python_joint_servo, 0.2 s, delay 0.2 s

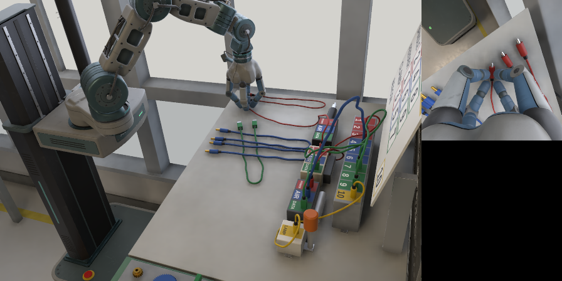R joints 27 -73 34 93 0 53 33, 502 232 884, 0 0 -100, 97 22 0, 17, tips 0 -18 157, 19 0 157, 0 18 157, -18 0 157. Torso joints 579. Base. Camera 938 -900 1634, -37 72 -59, 92 38 -12
arm.servo_j([0.471, -1.282, 0.585, 1.632, 0.005, 0.925, 0.581])
arm.gripper.move(0.017)
arm.move_thumb(0.000, -0.018, 0.157)
arm.move_index(0.019, 0.000, 0.157)
arm.move_middle(0.000, 0.018, 0.157)
arm.move_ring(-0.018, 0.000, 0.157)
torso.move(0.579)
base.move(0.000, 0.000, 0.000)

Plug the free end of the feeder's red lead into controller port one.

arm.servo_j([0.473, -1.289, 0.593, 1.642, 0.005, 0.908, 0.546])
arm.gripper.move(0.016)
arm.move_index(0.018, 0.000, 0.157)
arm.move_middle(0.000, 0.018, 0.156)
arm.move_ring(-0.017, 0.000, 0.156)
